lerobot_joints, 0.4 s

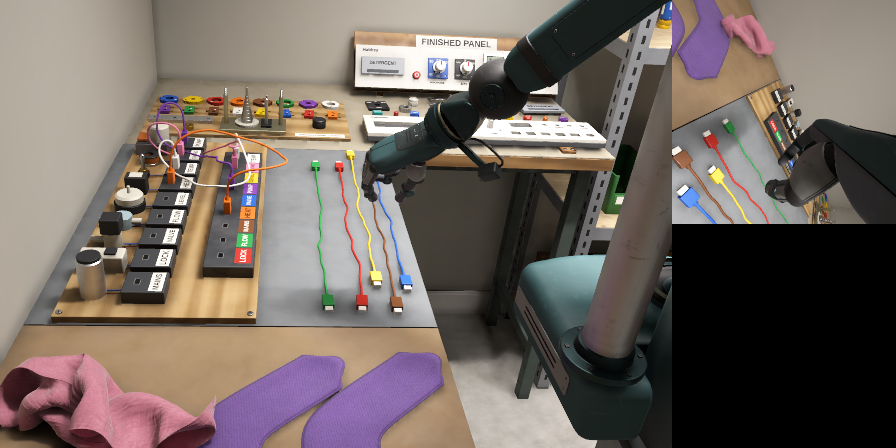R joints -60 -3 141 -2 -39, 282 361 168, 44 0 -90, 0 100 0, 14, tips 15 27 124, 15 67 126, 6 44 74. Torso joints 626. Base. Camera -583 526 608, 87 -9 -49, -7 -100 6
{"j1.pos": -59.6, "j2.pos": -2.5, "j3.pos": 140.6, "j4.pos": -2.2, "j5.pos": -39.1, "grip.pos": 14, "thumb_x.pos": 15.0, "thumb_y.pos": 26.7, "thumb_z.pos": 124.5, "index_x.pos": 15.2, "index_y.pos": 67.1, "index_z.pos": 125.6, "middle_x.pos": 6.4, "middle_y.pos": 44.0, "middle_z.pos": 73.8, "t1.pos": 626.3, "forward.pos": 0.0, "left.pos": 0.0, "turn_left.pos": 0.0}

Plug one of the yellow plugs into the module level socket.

{"j1.pos": -59.6, "j2.pos": -2.5, "j3.pos": 140.6, "j4.pos": -2.2, "j5.pos": -39.1, "grip.pos": 14, "thumb_x.pos": 15.1, "thumb_y.pos": 26.5, "thumb_z.pos": 124.5, "index_x.pos": 15.1, "index_y.pos": 67.4, "index_z.pos": 125.6, "middle_x.pos": 6.3, "middle_y.pos": 43.9, "middle_z.pos": 73.0, "t1.pos": 626.3, "forward.pos": 93.9, "left.pos": 0.0, "turn_left.pos": 0.0}
